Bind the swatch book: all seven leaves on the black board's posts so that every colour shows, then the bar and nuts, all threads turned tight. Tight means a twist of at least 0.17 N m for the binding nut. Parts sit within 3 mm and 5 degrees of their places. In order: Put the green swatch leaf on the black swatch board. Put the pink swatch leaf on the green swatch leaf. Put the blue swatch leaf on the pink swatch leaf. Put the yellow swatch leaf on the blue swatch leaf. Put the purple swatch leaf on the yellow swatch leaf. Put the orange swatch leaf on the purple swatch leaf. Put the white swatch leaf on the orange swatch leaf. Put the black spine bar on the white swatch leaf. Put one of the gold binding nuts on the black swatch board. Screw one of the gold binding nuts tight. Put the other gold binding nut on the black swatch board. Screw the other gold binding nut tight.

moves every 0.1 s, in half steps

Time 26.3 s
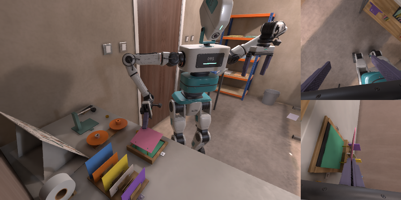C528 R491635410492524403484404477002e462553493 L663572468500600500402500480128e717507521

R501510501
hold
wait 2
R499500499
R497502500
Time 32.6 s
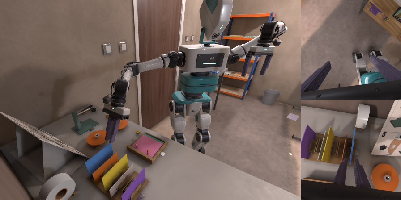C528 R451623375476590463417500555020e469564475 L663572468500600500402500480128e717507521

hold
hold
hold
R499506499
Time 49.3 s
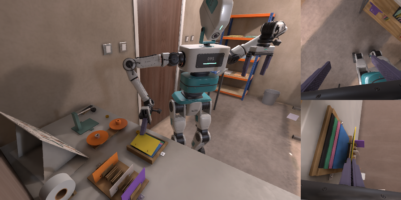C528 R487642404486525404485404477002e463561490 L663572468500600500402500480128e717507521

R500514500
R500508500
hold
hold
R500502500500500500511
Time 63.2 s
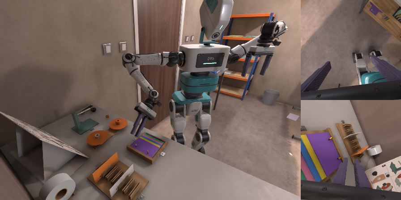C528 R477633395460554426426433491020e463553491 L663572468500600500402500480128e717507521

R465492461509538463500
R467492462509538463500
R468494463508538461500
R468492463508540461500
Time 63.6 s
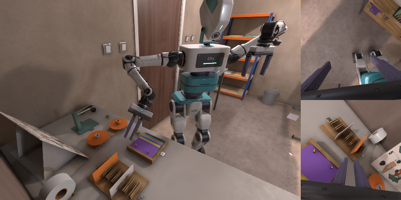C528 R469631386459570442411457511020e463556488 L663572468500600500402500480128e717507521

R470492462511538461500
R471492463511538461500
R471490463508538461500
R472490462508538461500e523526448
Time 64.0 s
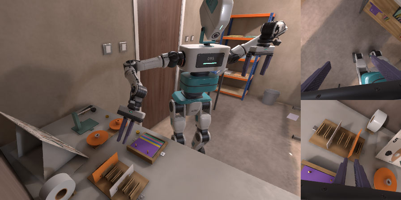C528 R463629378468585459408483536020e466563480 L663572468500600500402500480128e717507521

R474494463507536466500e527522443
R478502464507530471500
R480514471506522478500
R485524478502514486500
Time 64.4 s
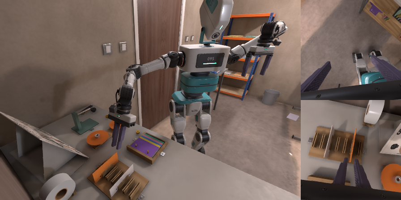C528 R458630371479593469415499553020e473568468 L663572468500600500402500480128e717507521

R488524486500508494500
R491520492
R494512495
hold
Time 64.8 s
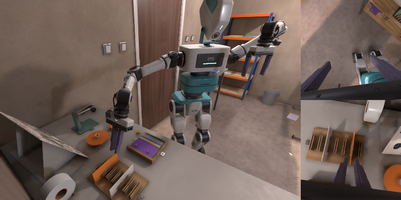C528 R457634369480593469417500555020e475570465 L663572468500600500402500480128e717507521

hold
hold
R499508499
R496516496
R494528492
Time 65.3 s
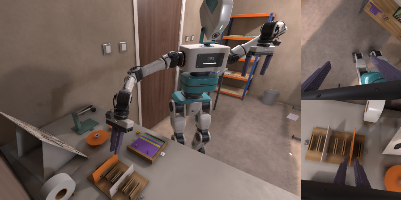C528 R456636369480593469417500555020e476570465 L663572468500600500402500480128e717507521

R494534489
R495530490
R495520493500502500500
R497510497
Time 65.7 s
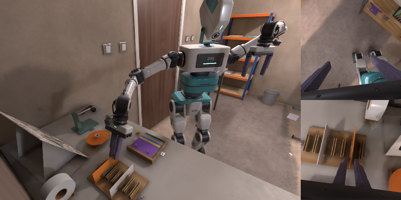C528 R455642367480593469417500556020e478573462 L663572468500600500402500480128e717507521

hold
hold
R499498501500500500480
hold
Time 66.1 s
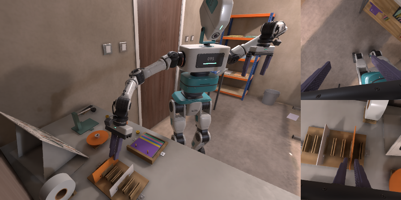C528 R455642367480593469417500556020e478573462 L663572468500600500402500480128e717507521

R500500500
hold
hold
hold
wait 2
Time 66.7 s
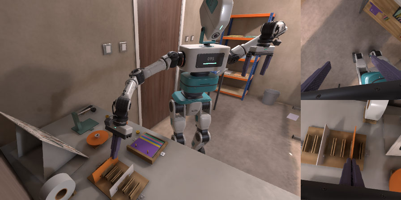C528 R455642367480593469417500556002e478573462 L663572468500600500402500480128e717507521

R503494503
R506486508
R511476515499498501500
R514468521500496503500
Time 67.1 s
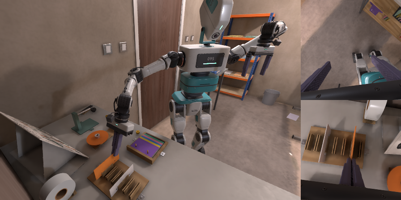C528 R457638369479593469417499555002e476572464 L663572468500600500402500480128e717507521

R515468525499490510500
R518474527498482517500
R518486527496474526500
R517494526493468532500
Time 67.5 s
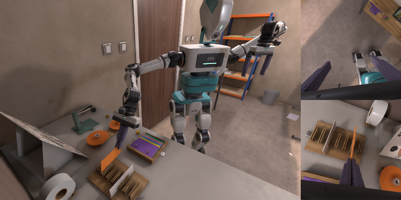C528 R461634375470587462410487542002e470567473 L663572468500600500402500480128e717507521

R515500525492466536500
R517502523493464537500
R520500523493464537500
R520500523493464537500
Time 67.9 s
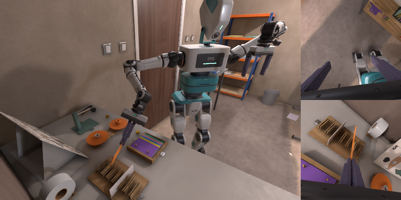C528 R465634380458574448409462518002e466563481 L663572468500600500402500480128e717507521

R520500523493464537500
R520500523492464539500
R521500524492464539500
R522500523493464537500
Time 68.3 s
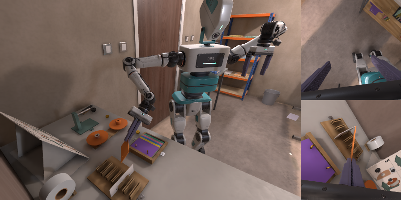C528 R469634386456558432422438497002e464559486 L663572468500600500402500480128e717507521

R524500521493464537500
R525500523492462539500
R525502526492462539500
R527502527491464537500
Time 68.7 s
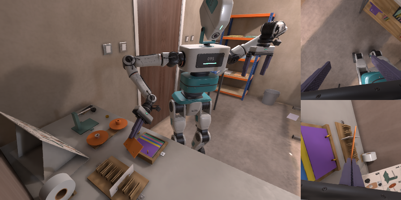C528 R475634391462542418446418483002e463556489 L663572468500600500402500480128e717507521

R530504527491464537500
R531506528493464537500
R530510527493466534500
R525512523495472530500
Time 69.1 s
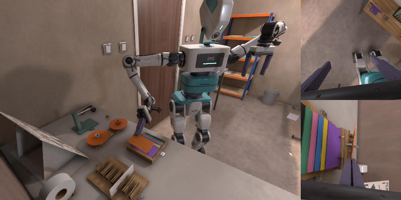C528 R481636397476529407475406477002e463557490 L663572468500600500402500480128e717507521

R519516515495480520500
R512518508498488511500
R504516504
R501510501
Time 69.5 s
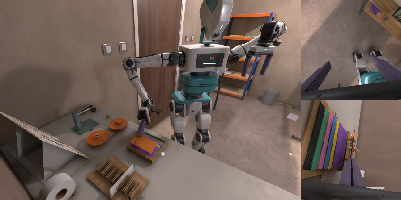C528 R483639399481526405484404477002e463560489 L663572468500600500402500480128e717507521

R500504500
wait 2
R500502500
R500502500499500501500
R499504501
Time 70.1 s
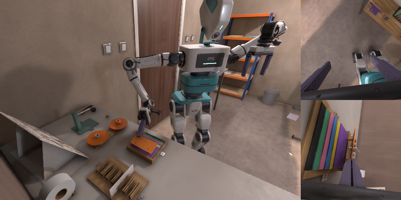C528 R483640399481526405485404477002e463561489 L663572468500600500402500480128e717507521

R499508501
R500510500
R500512500
R500514500
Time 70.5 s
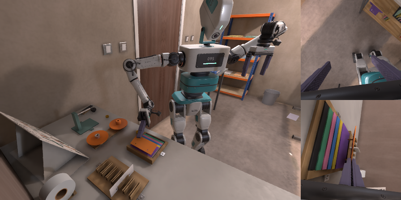C528 R483642399481525405485404477002e463562489 L663572468500600500402500480128e717507521

R500514500
R500510500
R500506500
hold
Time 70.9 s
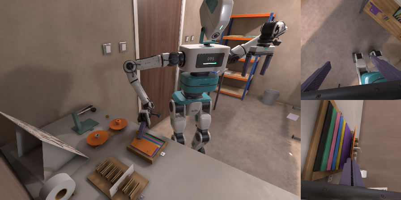C528 R483644399481525405485404478002e464564488 L663572468500600500402500480128e717507521

hold
hold
R500500500500500500511
hold
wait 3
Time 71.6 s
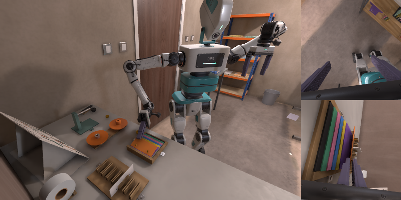C528 R483644399481525405485404477013e464564488 L663572468500600500402500480128e717507521

hold
hold
R501500501
R505500507
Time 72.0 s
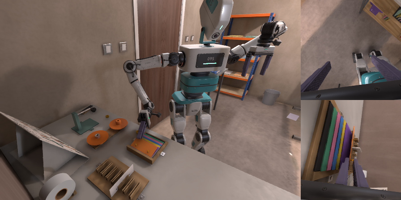C528 R483644399480525405485404478013e464564488 L663572468500600500402500480128e717507521

R509500514
R512500522
R519498530
R520494532
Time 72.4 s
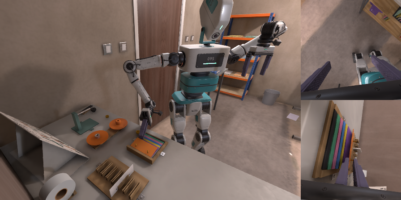C528 R487644405481525405485404477013e464564489 L663572468500600500402500480128e717507521

R520486529
R515476519501502499500
R509468505501506496500
R499468489501512487507
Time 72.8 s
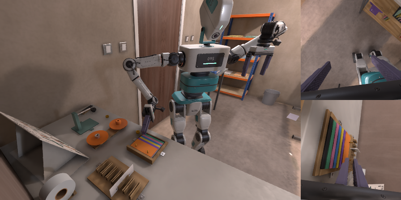C528 R490638407478527406481404477013e463561490 L663572468500600500402500480128e717507521

R493476472504522477500
R488484460507530468500
R485490451509536463500
R483494447509538460500
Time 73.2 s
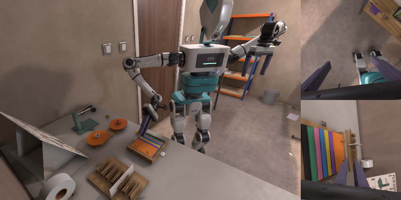C528 R486635398465539415453414480020e463560489 L663572468500600500402500480128e717507521

R484494446508540459500
R486496447508540459500
R487496448511540458500
R487496448511540458500
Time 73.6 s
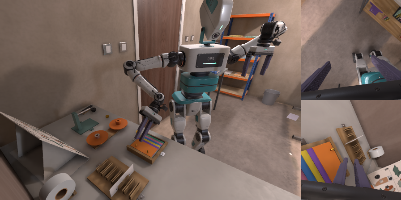C528 R483634386456556430425434494020e465564484 L663572468500600500402500480128e717507521

R489496450509538460500e518518459
R489496450509538460500e520518456
R492494449509540460500
R493496451511540458500
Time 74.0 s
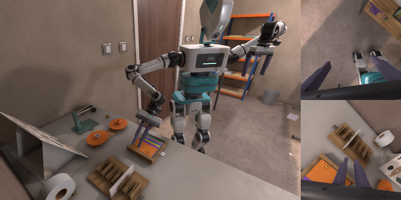C528 R481633375458574448410460515020e470569474 L663572468500600500402500480128e717507521

R493494448508540459500
R493494448508538459500
R496494448508538459500
R494496449507536463500
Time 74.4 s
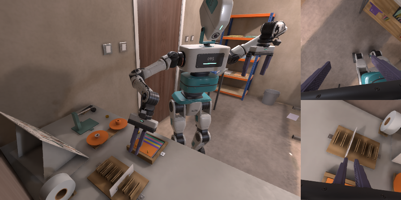C528 R480631363471589464409487541020e478573462 L663572468500600500402500480128e717507521

R493504454507532468500
R494516462506526476500
R493524472502516486500
R492526482500508494500
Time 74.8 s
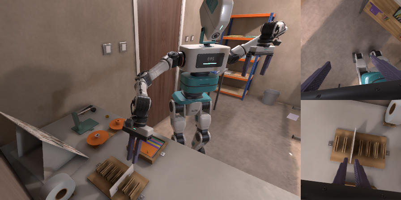C528 R479635356482594472416500554020e489574451 L663572468500600500402500480128e717507521

R492520490499504499500
R494512495
hold
hold
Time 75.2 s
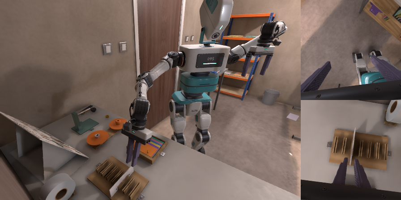C528 R478637355481594471417501555020e491575449 L663572468500600500402500480128e717507521

hold
R497506497
R496512496
R497518494
R495522493
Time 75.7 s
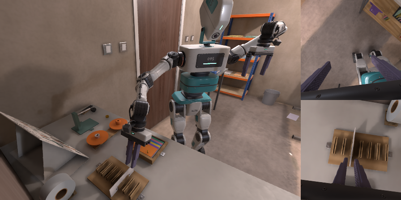C528 R477640354481594471417500555020e492576449 L663572468500600500402500480128e717507521

R494526492
R494526492
R495520493
R498512496
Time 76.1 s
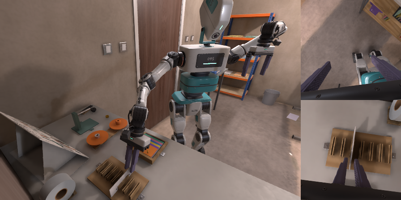C528 R476645352481594471417500555020e495577447 L663572468500600500402500480128e717507521

R499506499
hold
hold
R500500500500500500480
hold
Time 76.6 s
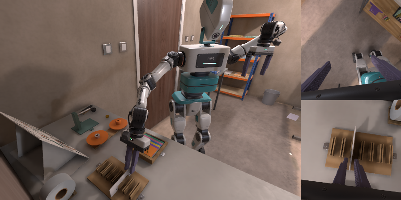C528 R476646352481594471417500555020e496577446 L663572468500600500402500480128e717507521

hold
hold
hold
hold
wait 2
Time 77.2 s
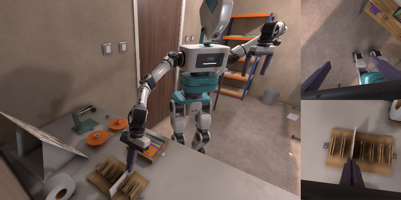C528 R476646352481594471417500555002e496577446 L663572468500600500402500480128e717507521

R503494503
R506486508
R508476515
R512468522500496503500
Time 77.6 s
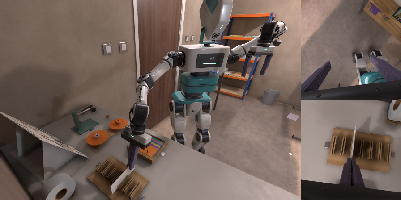C528 R478642354481594471417500555002e493577449 L663572468500600500402500480128e717507521

R511468529498490511500
R507474534497482519500
R502482537497474527500
R498492536495468533500
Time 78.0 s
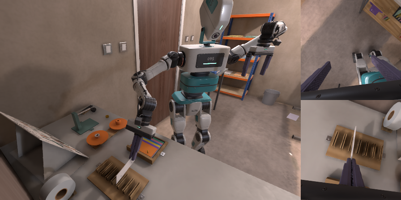C528 R479637362471588464410487541002e482576458 L663572468500600500402500480128e717507521

R496498534493466537500
R496498534493464537500
R497498533493464537500
R499498534493464537500
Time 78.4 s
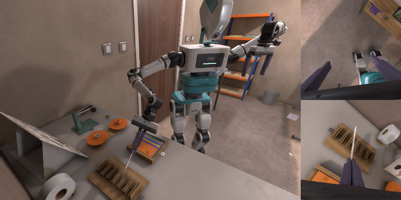C528 R478636369458576450409462518002e474573469 L663572468500600500402500480128e717507521

R499498534493464537500
R499498534493464537500
R499498534492464539500
R502496534491464537500
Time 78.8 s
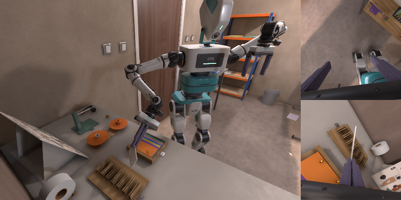C528 R478636377455559433422437497002e468569478 L663572468500600500402500480128e717507521

R502496534492464536500
R503498535493464537500
R505500537492464539500
R506500535492464539500
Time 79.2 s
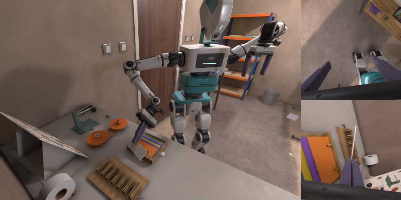C528 R479636385461543419446418483002e465564485 L663572468500600500402500480128e717507521

R508502536492464539500
R508504536493464537500
R509508535493468534500
R509512532493472529500
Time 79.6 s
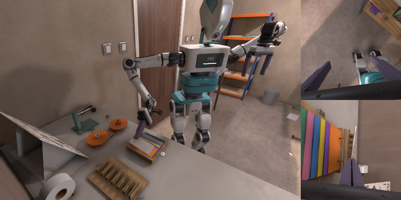C528 R481637393473530408475406477002e463560488 L663572468500600500402500480128e717507521

R507516522495480520500
R502516513498488511500
R502514504
R501510501
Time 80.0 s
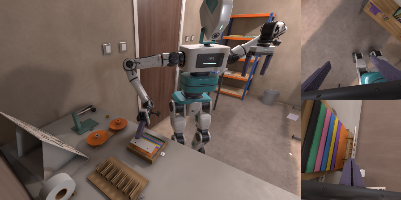C528 R482640395478526406484404477002e463561489 L663572468500600500402500480128e717507521

R500506500501500501500
hold
R500500500500500500500
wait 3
R500502500
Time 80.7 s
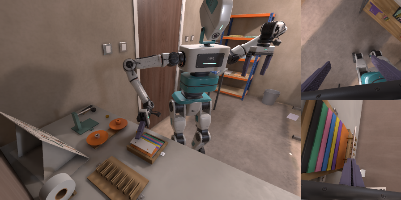C528 R482641396478526406485404477002e463562488 L663572468500600500402500480128e717507521

R500506500497500500500
R500508503
R500510503
R500512500
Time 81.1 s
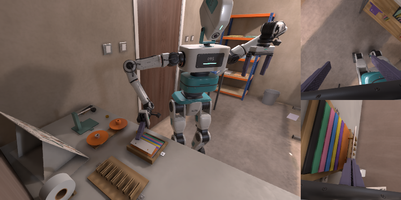C528 R482642396478525406485404478002e464564488 L663572468500600500402500480128e717507521

R500512500
R500508500
hold
hold
R500500500500500500511
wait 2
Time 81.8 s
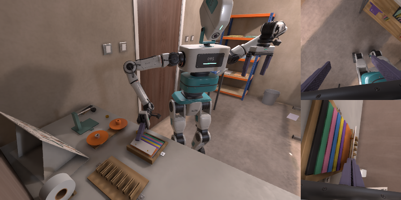C528 R482644396478525406485404478002e464565488 L663572468500600500402500480128e717507521

hold
hold
hold
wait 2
R502500504
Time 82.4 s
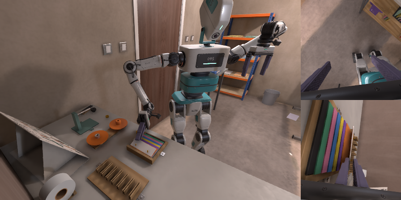C528 R482644396478525406485404478013e464565488 L663572468500600500402500480128e717507521

R506500511
R511498518
R517498523
R521496530
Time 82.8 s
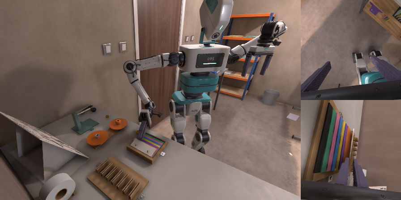C528 R485644400478525406485404478013e464565488 L663572468500600500402500480128e717507521

R521490530
R517482526
R512474519
R508470512
